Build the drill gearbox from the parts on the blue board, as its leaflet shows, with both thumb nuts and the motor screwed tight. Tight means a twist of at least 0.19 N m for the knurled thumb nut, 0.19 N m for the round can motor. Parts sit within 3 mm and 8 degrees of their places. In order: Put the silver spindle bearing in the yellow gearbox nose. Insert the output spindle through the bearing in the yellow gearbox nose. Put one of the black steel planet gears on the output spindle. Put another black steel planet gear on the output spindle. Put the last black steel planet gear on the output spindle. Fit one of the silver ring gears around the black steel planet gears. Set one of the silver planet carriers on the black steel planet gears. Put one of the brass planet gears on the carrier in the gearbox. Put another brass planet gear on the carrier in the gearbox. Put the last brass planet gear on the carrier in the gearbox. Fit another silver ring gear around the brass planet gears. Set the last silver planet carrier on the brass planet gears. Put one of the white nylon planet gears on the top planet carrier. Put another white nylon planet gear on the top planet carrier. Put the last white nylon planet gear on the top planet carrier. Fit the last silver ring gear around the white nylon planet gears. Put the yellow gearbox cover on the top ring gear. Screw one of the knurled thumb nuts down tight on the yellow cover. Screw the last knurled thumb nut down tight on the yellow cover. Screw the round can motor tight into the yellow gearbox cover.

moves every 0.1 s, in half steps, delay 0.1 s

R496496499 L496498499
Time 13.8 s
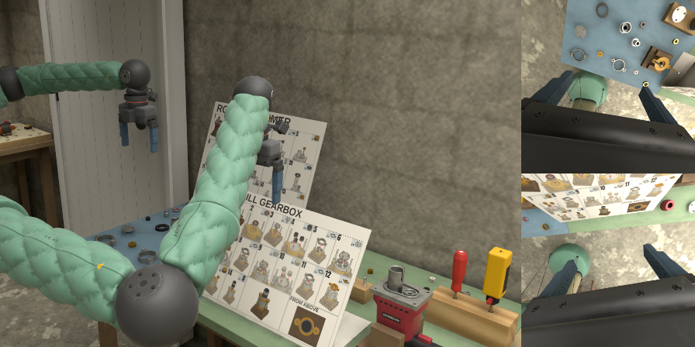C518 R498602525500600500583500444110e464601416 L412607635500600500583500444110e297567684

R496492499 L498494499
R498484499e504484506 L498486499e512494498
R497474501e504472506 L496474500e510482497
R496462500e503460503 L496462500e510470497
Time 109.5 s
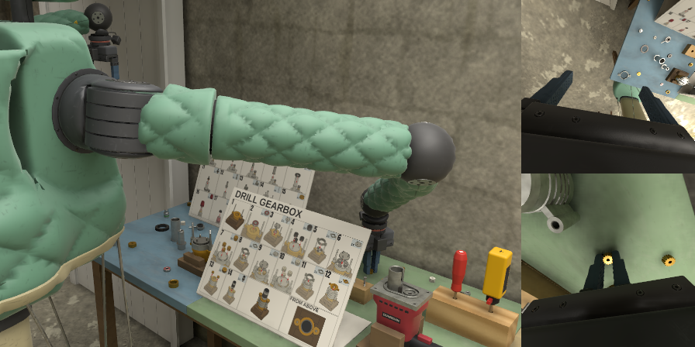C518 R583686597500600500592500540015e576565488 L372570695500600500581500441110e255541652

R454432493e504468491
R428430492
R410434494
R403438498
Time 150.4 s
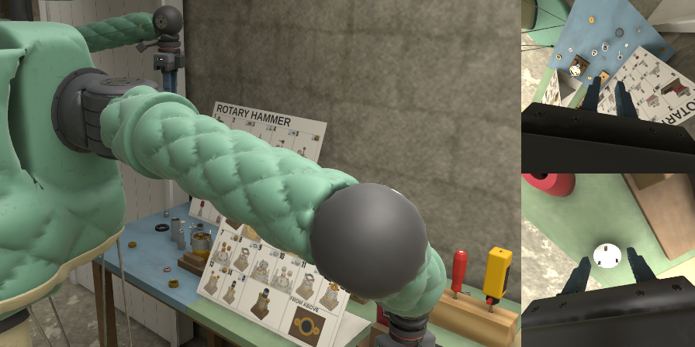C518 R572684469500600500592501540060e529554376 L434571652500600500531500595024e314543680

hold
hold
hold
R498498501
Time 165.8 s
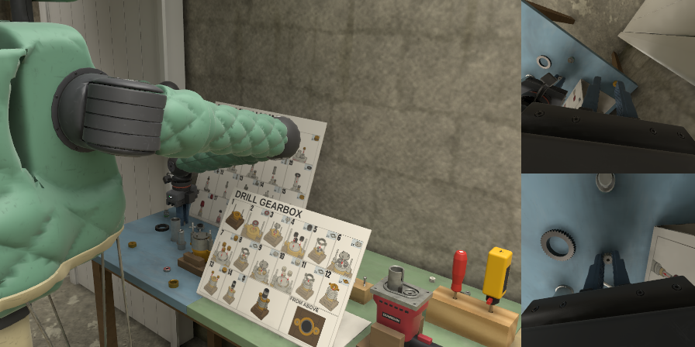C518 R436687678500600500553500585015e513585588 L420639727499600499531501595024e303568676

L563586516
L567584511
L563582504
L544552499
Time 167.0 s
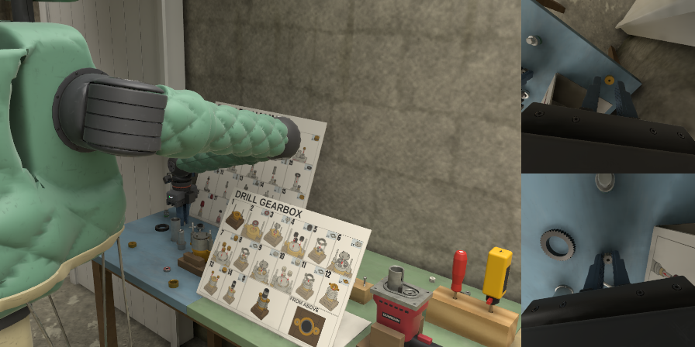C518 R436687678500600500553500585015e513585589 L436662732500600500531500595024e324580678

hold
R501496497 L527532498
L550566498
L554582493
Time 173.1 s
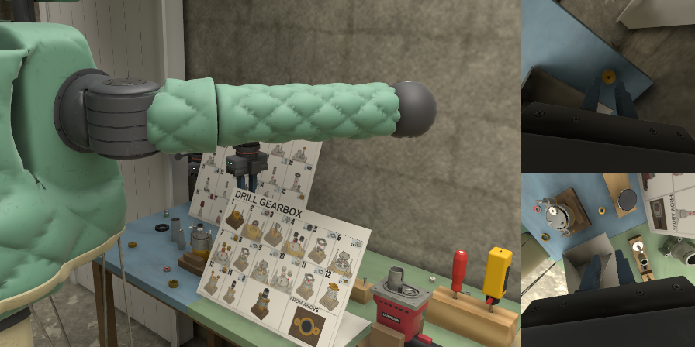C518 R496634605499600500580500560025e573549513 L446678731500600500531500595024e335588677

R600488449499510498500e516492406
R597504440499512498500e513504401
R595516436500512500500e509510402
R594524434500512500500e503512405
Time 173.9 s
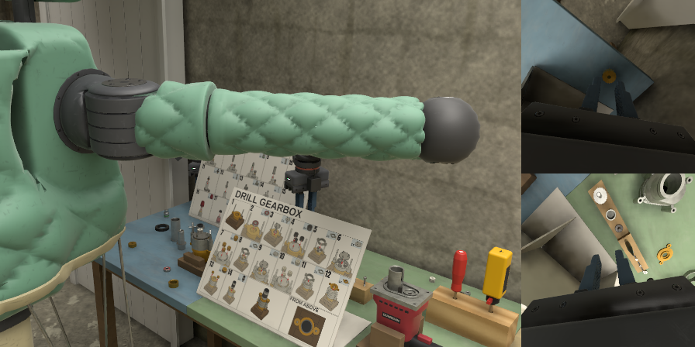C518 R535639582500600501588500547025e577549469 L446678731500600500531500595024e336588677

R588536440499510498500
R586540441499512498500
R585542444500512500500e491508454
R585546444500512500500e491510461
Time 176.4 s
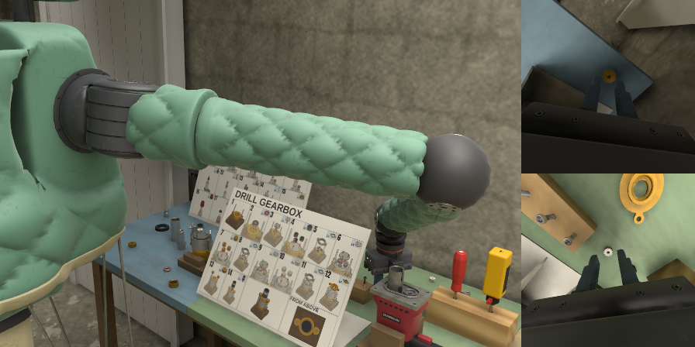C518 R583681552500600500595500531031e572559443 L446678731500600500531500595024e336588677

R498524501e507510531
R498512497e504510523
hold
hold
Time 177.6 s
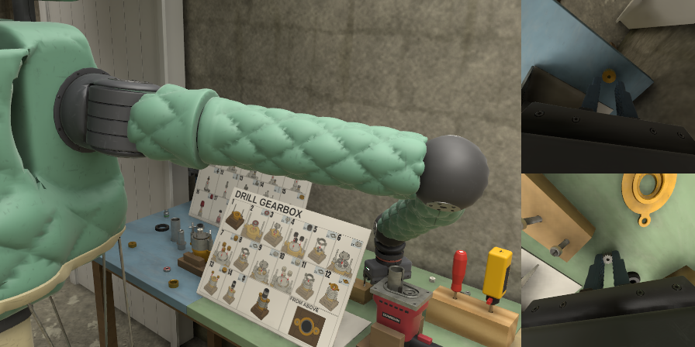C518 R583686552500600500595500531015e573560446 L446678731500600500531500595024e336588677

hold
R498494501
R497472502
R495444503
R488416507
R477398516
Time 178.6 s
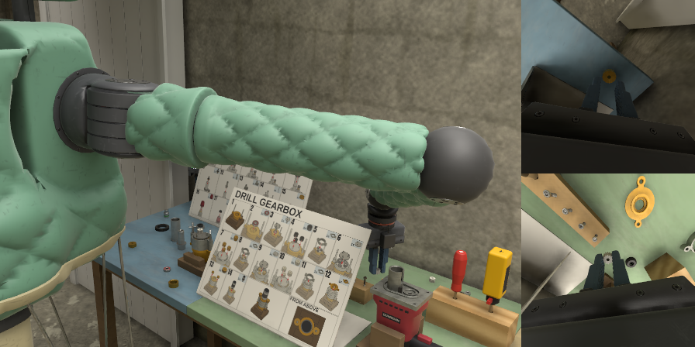C518 R576662557500600500595500531015e572555441 L446678731500600500531500595024e336588677

R422436556500498500500
R417444557500496500500
R412454555500494500500
R410460556500494500500
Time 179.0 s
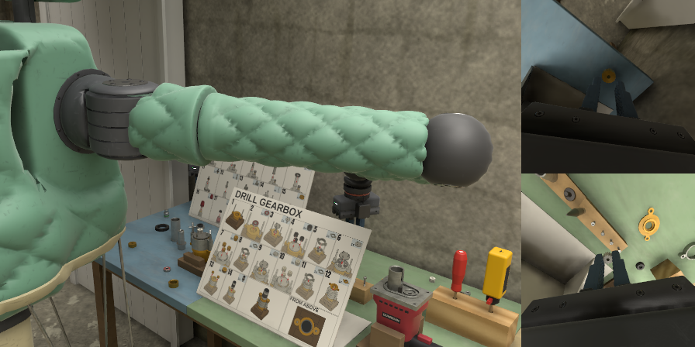C518 R561648569500600500595499533015e574552449 L446678731500600500531500595024e336589677

R404466558500494500500e515492591
R404468558 Le522498501
R403472556501496502500
R401476553501494502500
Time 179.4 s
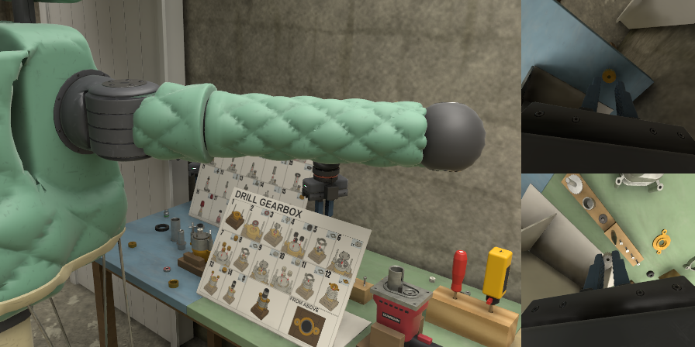C518 R543641581501600500593499536015e577550464 L446678731500600500531500595024e336588677

R398482552500494500500
R396482553500496500500
R397484550e496502610
R394486549e490502616
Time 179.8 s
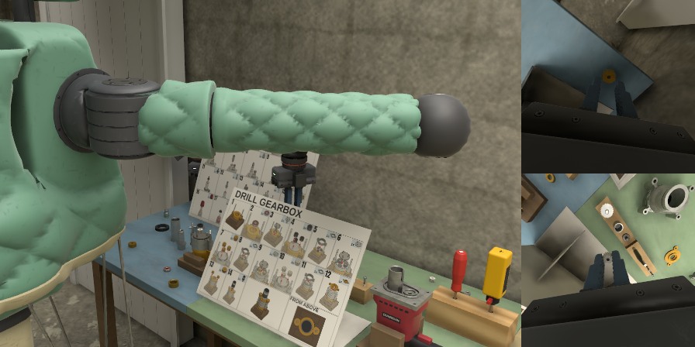C518 R522638592501600500592499539015e577550482 L446678731500600500531500595024e336587677

R394490545e486502616
R392494542e481506616
R393500536
R390504531
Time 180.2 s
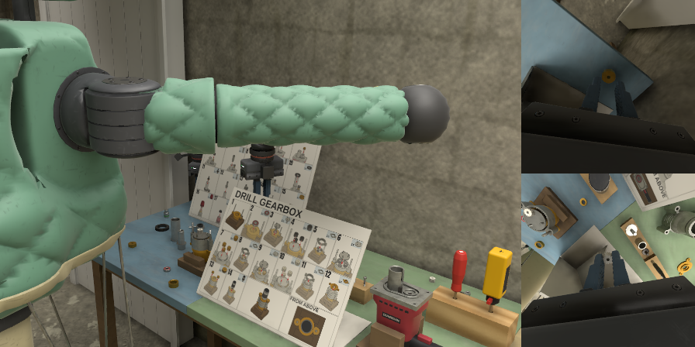C518 R501636602500600500592499539015e575549504 L446678731500600500531500595024e336587677

R390510522
R391522509e469526596
R400536493e468534582
R410550479e470544567
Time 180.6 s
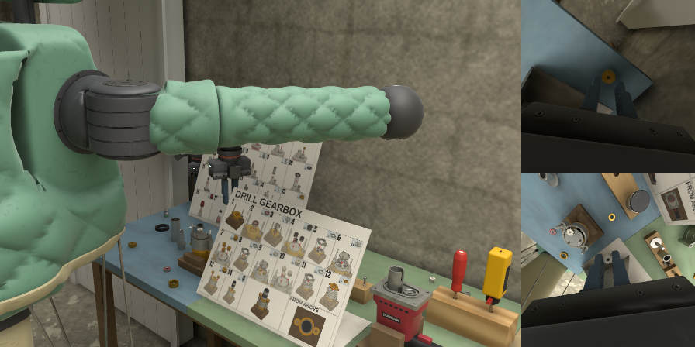C518 R478639607501600500592499539015e569553525 L446678732500600500531500595024e336588677

R438562474e477550544
R469558479
R487536487
hold
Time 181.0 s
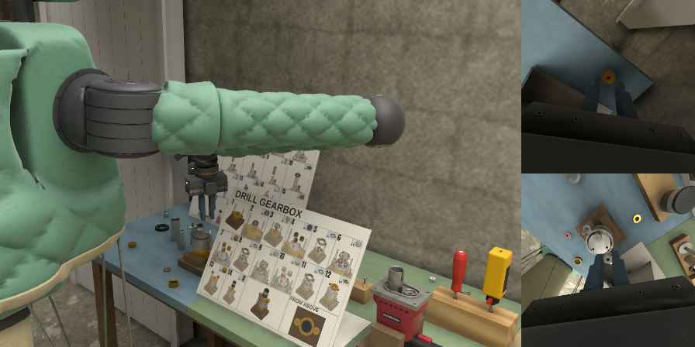C518 R465651603500600500592500539015e565561535 L446678731500600500531500595024e336587677

hold
R501498497
hold
hold
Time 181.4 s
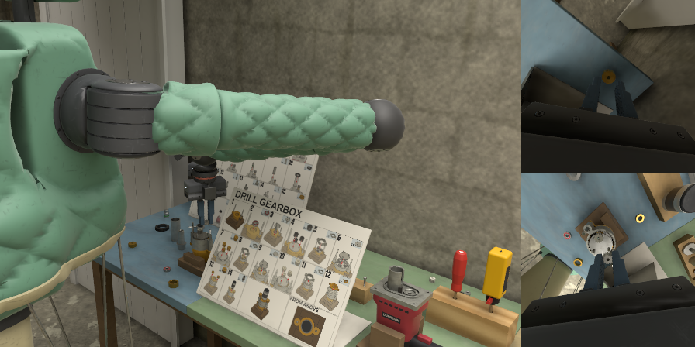C518 R464652603500600500592500539015e564563535 L446678731500600500531500595024e336587677

R502498496
R504500495
hold
hold
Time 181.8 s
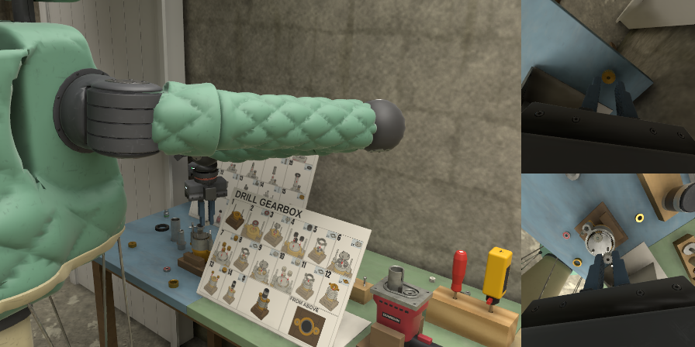C518 R465653603500600500592500539015e565563535 L446678732500600500531500595024e336587677

hold
R501516497
R501534497
R501534497
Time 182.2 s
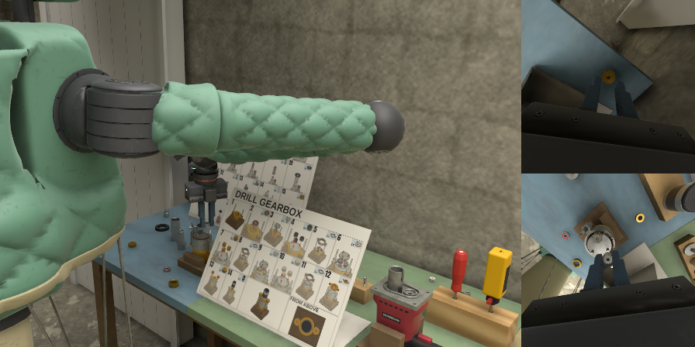C518 R465655602500600500592500539015e565564535 L446678732500600500531500595024e336587677

R501518497
R501508497
R499506498
R499508498
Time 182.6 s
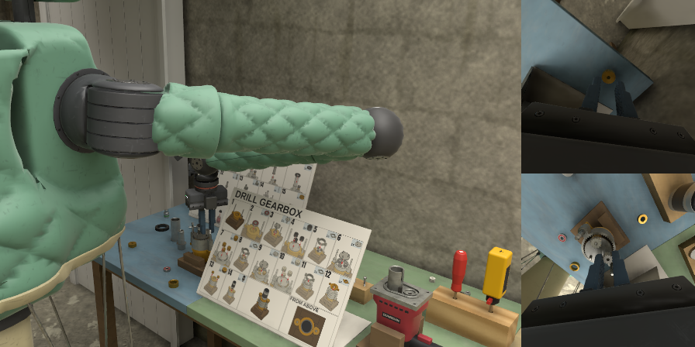C518 R465659603500600500592500539015e564567535 L446678731500600500531500595024e336587677

R499510498
hold
hold
hold
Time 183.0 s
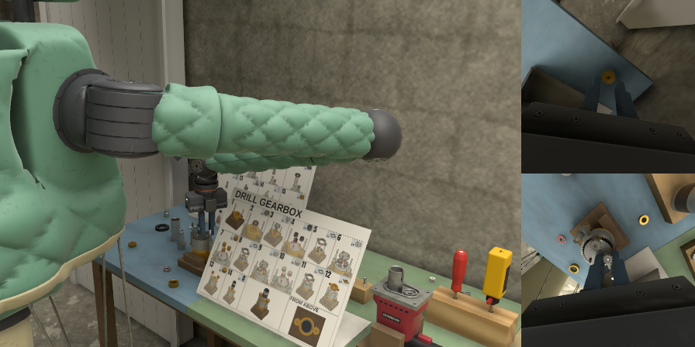C518 R465661603500600500592500539015e564568535 L446678732500600500531500595024e336587677

R501498497500500500510
hold
hold
hold
R501496497
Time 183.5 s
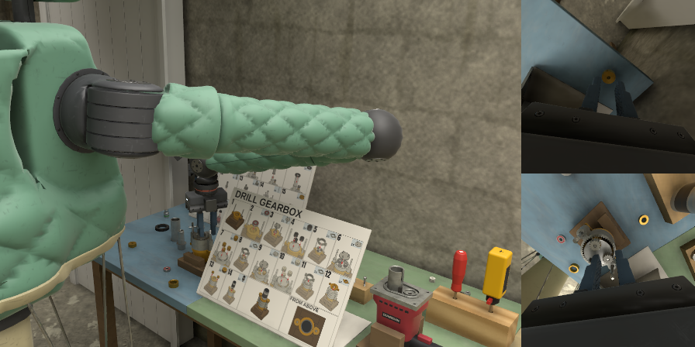C518 R465661603500600500592500539025e564568535 L446678731500600500531500595024e336587677

R501478497
R501456497500504500500
R503424498500510500500e509458495
R510400497500514500500e512444488
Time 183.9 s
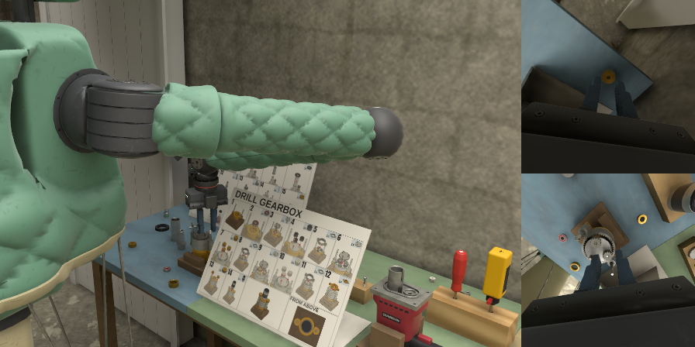C518 R465657603500600500592500539025e564566534 L446678732500600500531500595024e336587677

R519388496500516500500e516440476
R528386492500518500500e517442466
R544394492500520500500e521446453
R562400491500520500500e525448436 Le522508498
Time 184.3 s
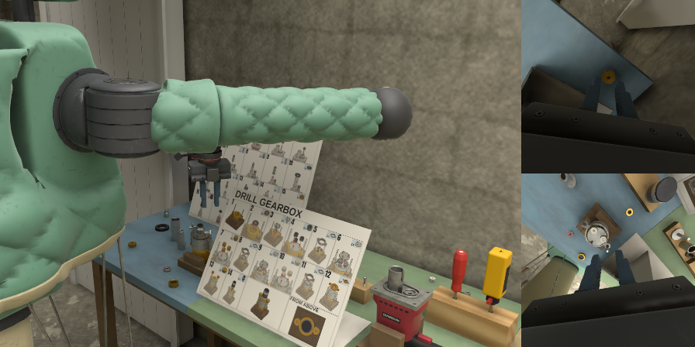C518 R468636602500600500596500528025e567554530 L446678732500600500531500595024e336587677

R583422490498518501500e525460422 Le522510498
R598442488498518501500e525470413
R611464487500520500500
R615484485500520500500
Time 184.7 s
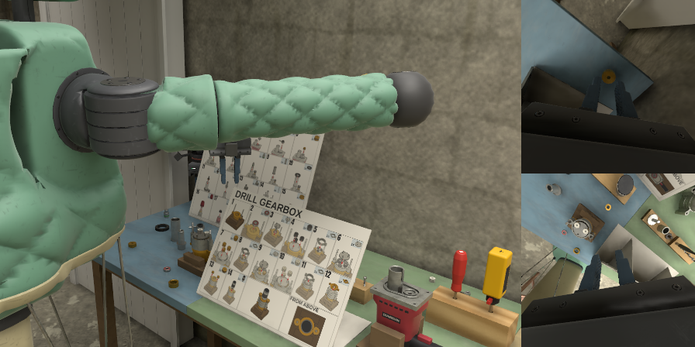C518 R484619601500600500599500515025e573544513 L446678731500600500531500595024e336587677

R614502483500518500500
R617514486499518498500e512512423
R613526486499518498500e507512438
R611532487501520497500e506512440
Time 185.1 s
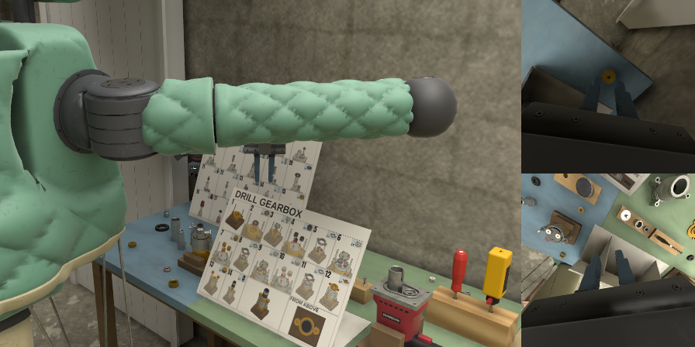C518 R508619598500600500600500501025e577544493 L446678731500600500531500595024e336588677

R607536487502520499500
R608542486500518500500
R606546486500518500500
R604548487501518497500
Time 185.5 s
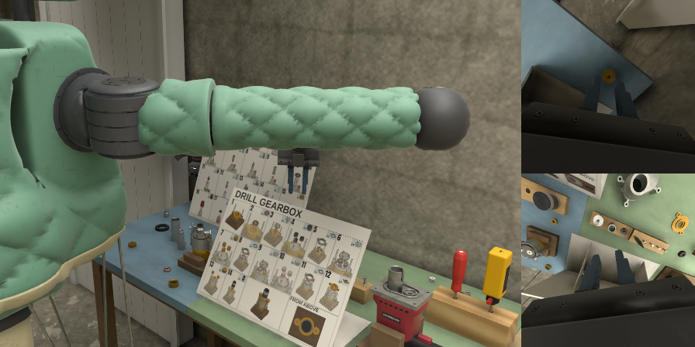C518 R531627596499600500599501488025e577547480 L446678731500600500531500595024e336587677

R602550488501520497500e500516484
R600550489500518500500
R600550489500518500500
R600550489501520497500
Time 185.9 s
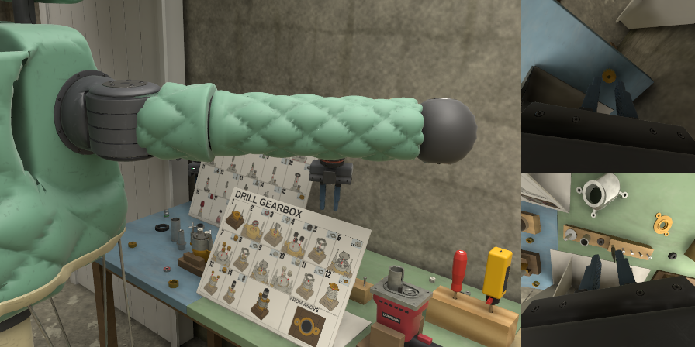C518 R553638593500600500597500474025e577551472 L446678731500600500531500595024e336588677

R599552490501520497500e500518507
R600552489502518499500e500516512
R600550489500518500500
R602552488499518498500
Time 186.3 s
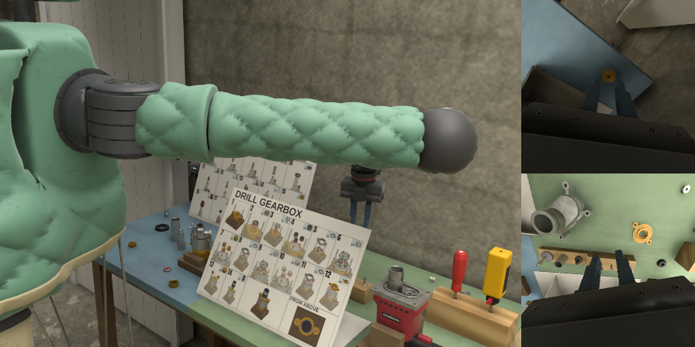C518 R574649591500600500592500462025e577554470 L446678731500600500531500595024e336587677

R600550489501520497500
R598550488501518497500
R600550489502518499500e499526538
R602550490502518499500e499526545
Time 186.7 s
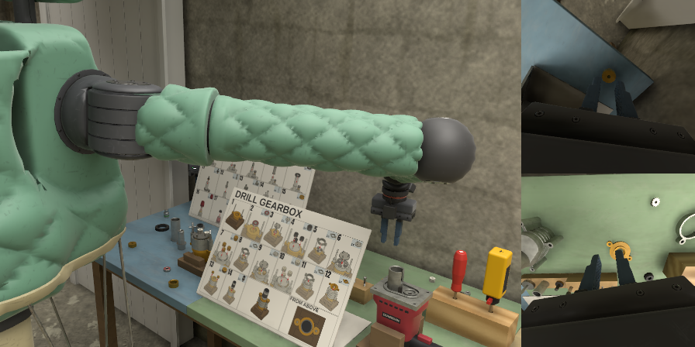C518 R595661588500600500586500449025e577559471 L446678731500600500531500595024e336588677

R600552489501520497500e499530552
R596552489499520498500e497536558
R578550493499516498500
R557546494502512499500
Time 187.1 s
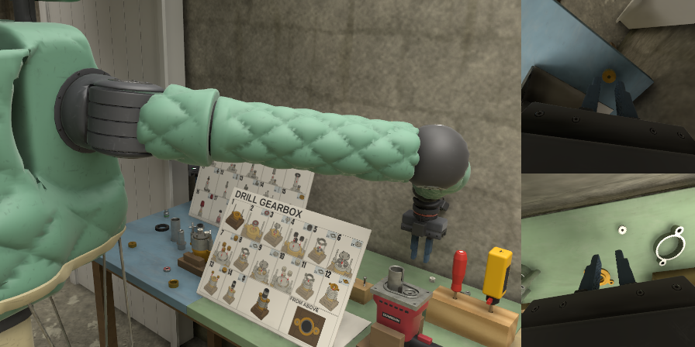C518 R617672586500600500579500438025e577563477 L446678731500600500531500595024e336587677

R528528497502508499500
R508508498
hold
hold
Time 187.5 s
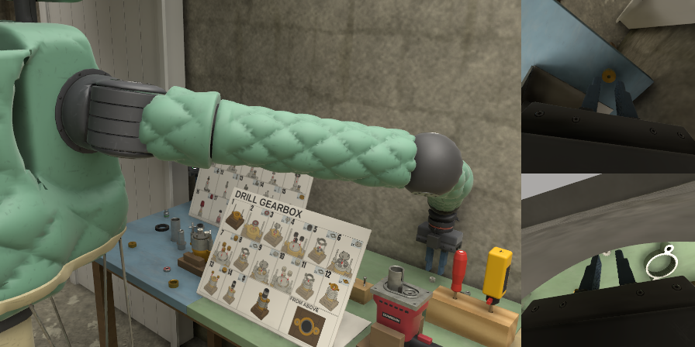C518 R625679585499600500574500433025e576567481 L446678731500600500531500595024e335587677

hold
hold
hold
R494494501
hold
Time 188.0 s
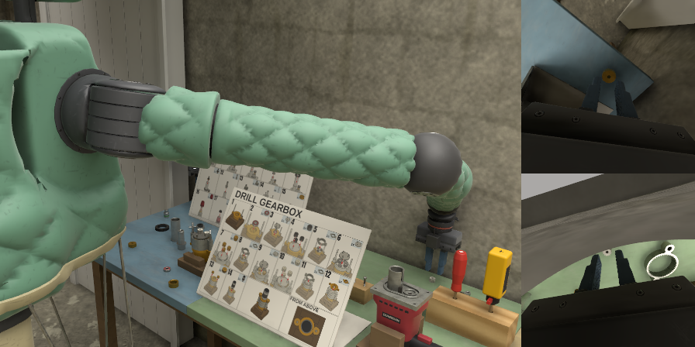C518 R625679585500600500575500433025e576568481 L446678731500600500531500595024e336587677

hold
hold
R497514499499500498506
R497532499
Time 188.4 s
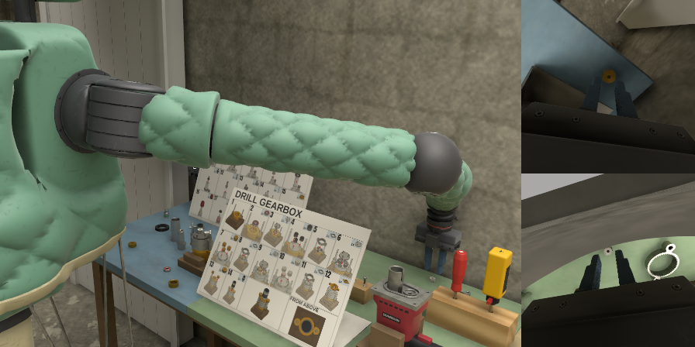C518 R624679586500600500575500433025e576567481 L446678731500600500531500595024e335587677

R496538500
R497526499
R497510499
R498500497
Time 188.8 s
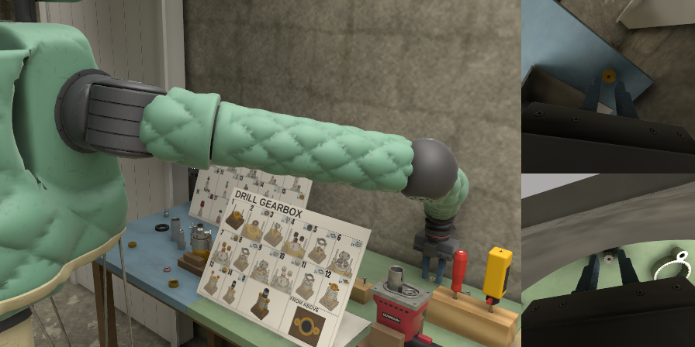C518 R624687586500600499575500433031e575571483 L446678731500600500531500595024e336587677

hold
hold
hold
hold
R498496501500500500469
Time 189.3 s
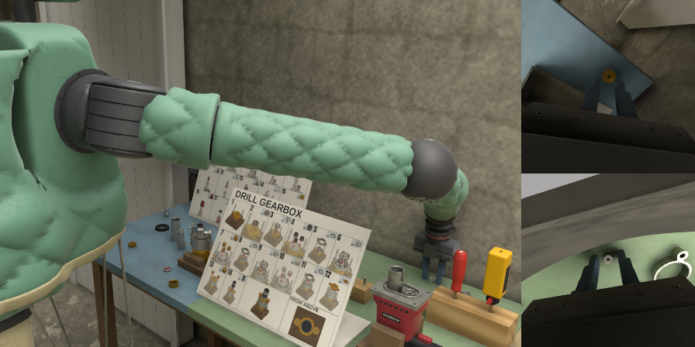C518 R624687586500600500575499433031e575571483 L446678731500600500531500595024e335587677

hold
hold
hold
hold
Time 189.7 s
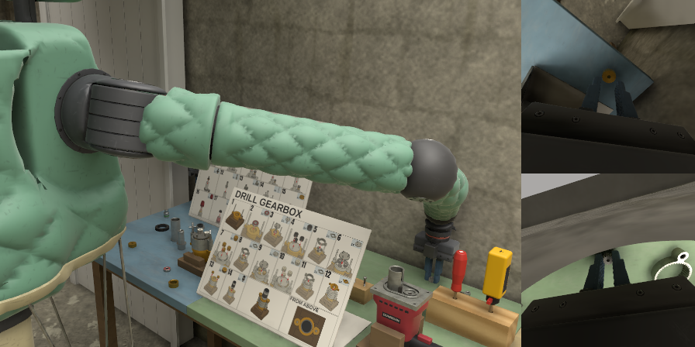C518 R624687586500600500575500433014e575571484 L446678731500600500531500595024e335587677

hold
R496478498e499498517
R493448500e501482506
R481418500e504470491
R463400501500498500500e505466481
R442402504e504466484
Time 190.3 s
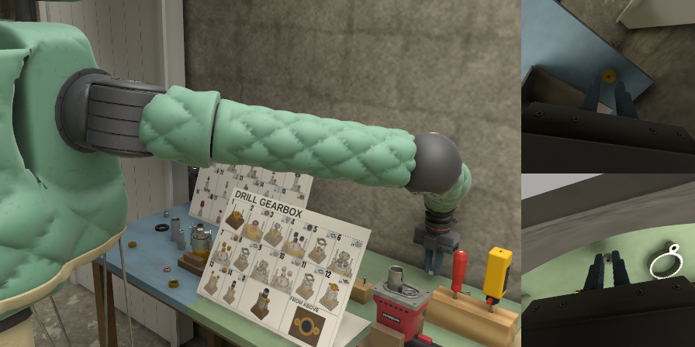C518 R623678586501600500575499433014e576566480 L446678731500600500531500595024e335587677

R425410508e502468485
R412426509e501476490
R401436510501498502500e501482495
R396444509
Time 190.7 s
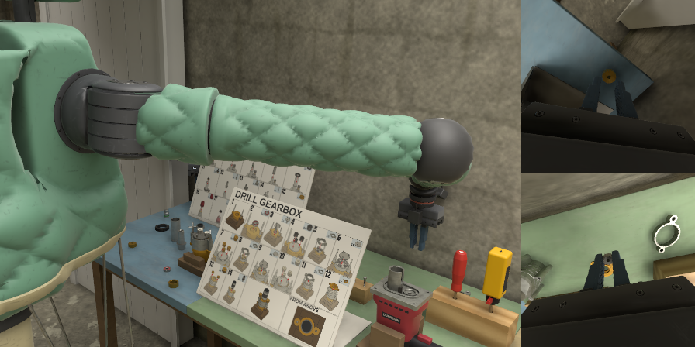C518 R609660587501600500575499434014e577558472 L446678731500600500531500595024e336587677

R395452507498498501500
R393450508
R393452508e502486515
R393454508501498502500
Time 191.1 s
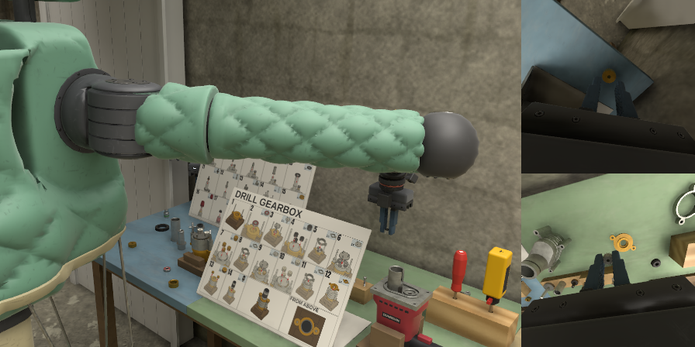C518 R588650589501600500576499435014e577555468 L446678731500600500531500595024e336587677

R391452509
R391450509
R393452508
R391452509498498501500e502488543
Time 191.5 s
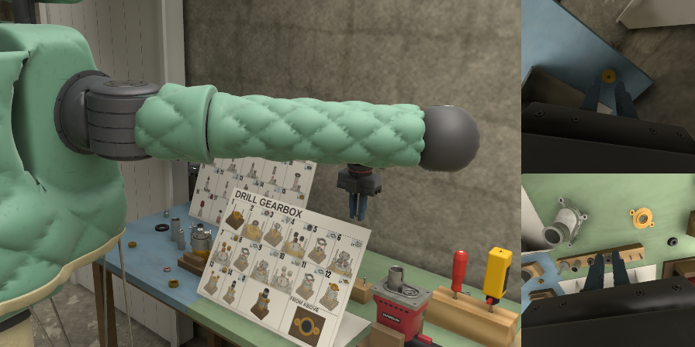C518 R566641591501600501577500436014e577552468 L446678731500600500531500595024e336588677

R391454509e503484545
R391454509
R389454509500498500500
R391452509
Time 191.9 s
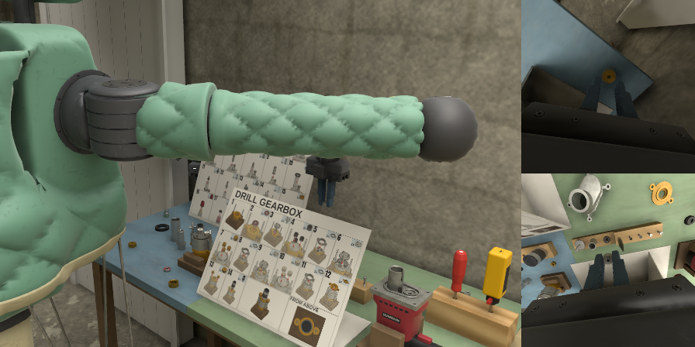C518 R544632593501600500577500436014e577549473 L446678731500600500531500595024e336588677

R393454508e501490560
R391456509e500484566
R389460509e498482574
R390468508498498501500
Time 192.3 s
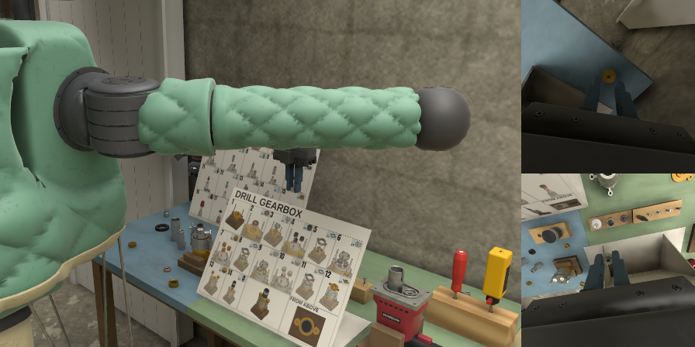C518 R522622595501600500578500437014e577546483 L446677731500600500531500595024e336587677

R387466510
R387474510501498502500
R386484508501498502500e486494593
R386494508
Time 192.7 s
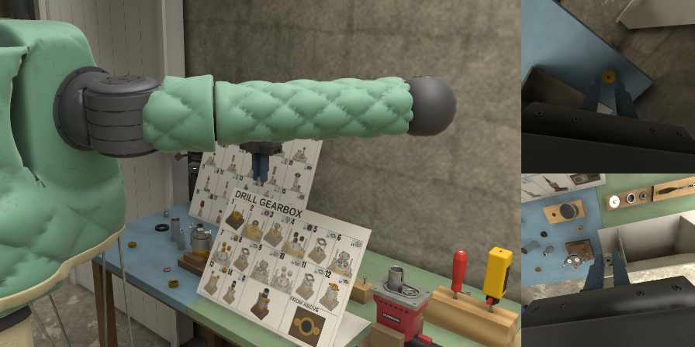C518 R500617597501600500578499438014e576544498 L446678731500600500531500595024e336587677

R386504508500498500500
R393520508
R395540507
R408562506501498502500e466542595 Le521506499
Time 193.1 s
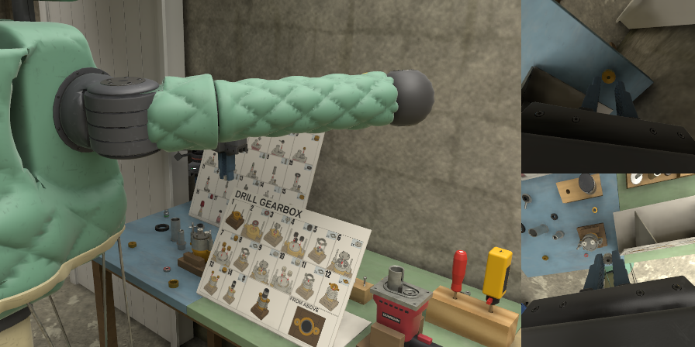C518 R477618599501600500579499439014e571544519 L446678731500600500531500595024e336587677

R428578504
R444592501
R462602499500498500500
R479598496e482568525
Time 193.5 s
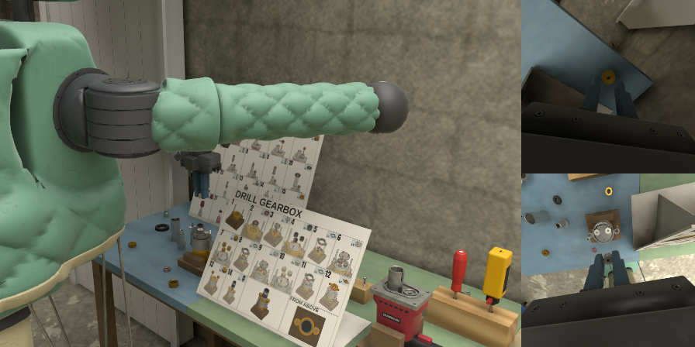C518 R460634601500600500580500439014e565554535 L446678732500600500531500595024e336587677

R489588497e489554513
R496560498e492536507
R498524497
R499502498
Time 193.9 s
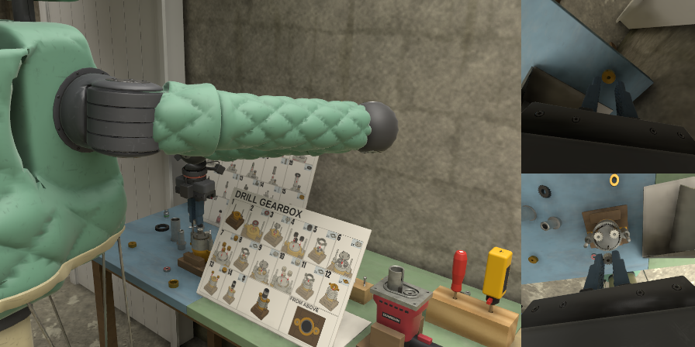C518 R457652600500600500580499440014e562565539 L446678731500600500531500595024e336587677

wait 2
R501498497
hold
R504500495
hold
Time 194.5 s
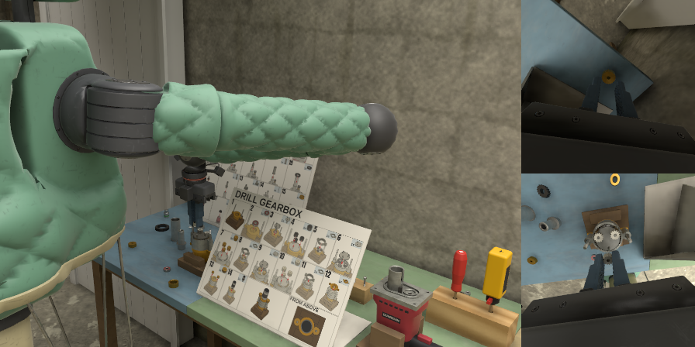C518 R457653601500600500580500440014e562566539 L446678732500600500531500595024e336587677

hold
hold
R501516497
R501534497
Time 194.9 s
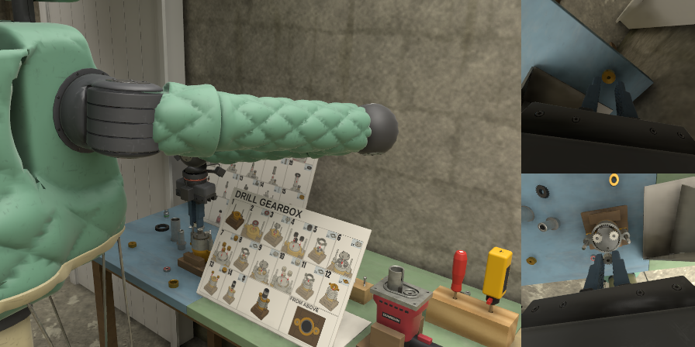C518 R458653600500600500580500440014e562566539 L446678731500600500531500595024e336587677

R501534497
R501518497
R499514498
R499514498
